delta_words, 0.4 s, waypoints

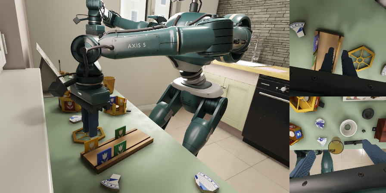R -238 106 909, 0 100 0, -67 0 74, 110. L -126 254 410, -1 100 -1, -72 0 69, 20. Base. Camera 339, 3 34 94, 100 -8 0

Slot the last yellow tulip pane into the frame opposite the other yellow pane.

R right 0 L right 1 down 41 away 3 B500500500
